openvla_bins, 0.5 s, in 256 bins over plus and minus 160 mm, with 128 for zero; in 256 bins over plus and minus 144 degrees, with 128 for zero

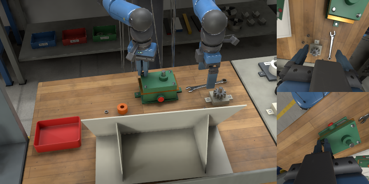R 18 -78 1150, 4 72 70, 97 15 -21, 12. L 246 -60 1104, 4 71 70, -12 -69 71, 94. Base. Camera 839, -4 -72 -70

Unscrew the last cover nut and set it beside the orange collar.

128 128 128 127 111 112 73 128 128 128 128 128 128 255 128 128 128
